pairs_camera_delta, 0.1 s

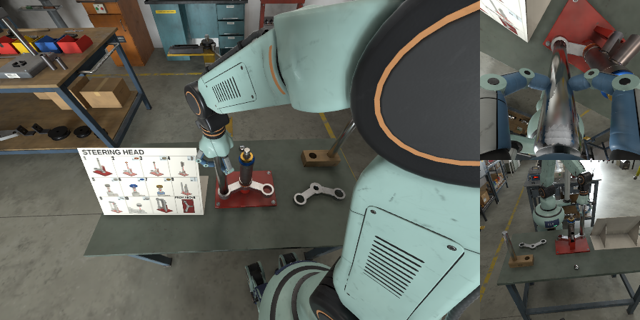R -65 16 566, 1 60 80, 99 -11 7, 28, tips 0 -22 131, 18 10 131, -20 11 132. Base. Camera 734, 0 -59 -81

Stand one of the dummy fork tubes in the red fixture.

position x=+0 y=+10 z=+14 grip=-15 thumb thumb_x=+0 thumb_y=+18 thumb_z=-13 index index_x=-23 index_y=-13 index_z=-20 middle middle_x=+26 middle_y=-13 middle_z=-21 | base forward=+0 left=+0 turn_left=+0.0
